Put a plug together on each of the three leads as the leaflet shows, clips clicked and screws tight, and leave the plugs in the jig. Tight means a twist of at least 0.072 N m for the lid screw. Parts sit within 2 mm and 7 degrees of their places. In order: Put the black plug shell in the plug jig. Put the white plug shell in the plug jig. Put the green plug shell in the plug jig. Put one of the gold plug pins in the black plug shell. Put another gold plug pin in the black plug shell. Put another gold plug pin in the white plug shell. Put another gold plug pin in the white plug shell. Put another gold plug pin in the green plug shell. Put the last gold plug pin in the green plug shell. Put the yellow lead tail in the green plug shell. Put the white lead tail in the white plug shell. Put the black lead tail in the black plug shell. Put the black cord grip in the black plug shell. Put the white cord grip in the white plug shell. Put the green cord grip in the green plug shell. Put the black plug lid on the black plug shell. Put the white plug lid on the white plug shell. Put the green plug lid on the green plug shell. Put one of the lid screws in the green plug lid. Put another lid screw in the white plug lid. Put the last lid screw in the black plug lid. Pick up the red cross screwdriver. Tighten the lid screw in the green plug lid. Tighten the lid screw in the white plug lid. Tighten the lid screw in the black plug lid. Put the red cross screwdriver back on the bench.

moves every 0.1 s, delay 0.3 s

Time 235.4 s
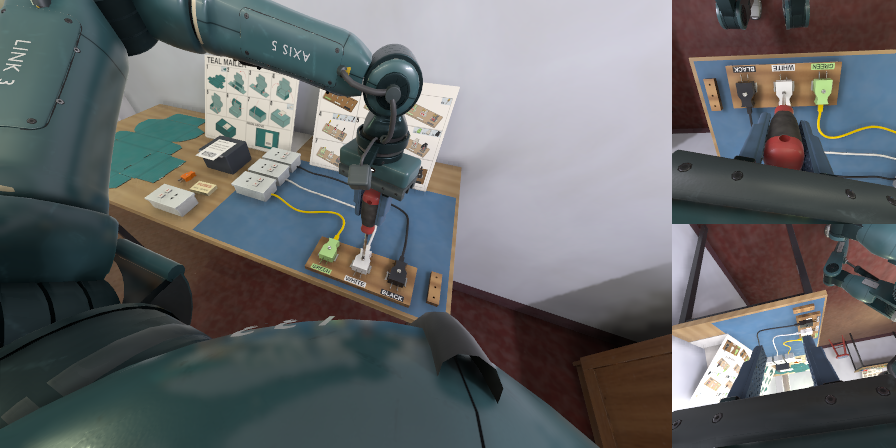C549 R622561295439575526460500408045e631541212 L515576322499600499429500570033e443503329 E523549

L500502500500557499500
L500502501500558499500
L500502500500557499500e498509503
L500502500500557500500
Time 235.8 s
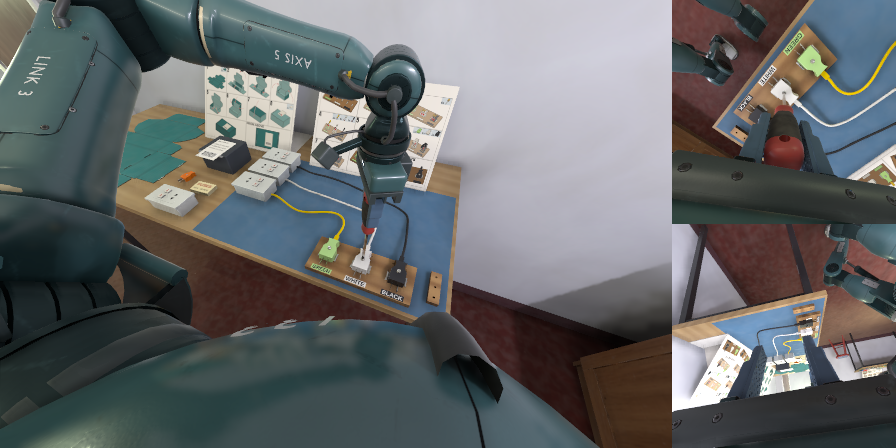C549 R622561295439575526460500408045e631541212 L515576322498600500502500600033e443507331 E523549

L500502500500556500500
L500502500500557499500
L500502500500558499500e497509503
L500502500500557500500
